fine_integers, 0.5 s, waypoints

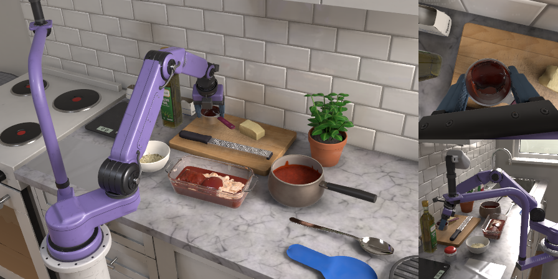R 458 478 81, 14 37 -92, 93 -36 0, 68. Camera 147 -872 869, 18 82 -54, 97 -25 -5
45776,47818,8066,-23726,-16210,-4817,6838

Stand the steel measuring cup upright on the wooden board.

46162,49321,4845,-23857,-16081,-4854,5858
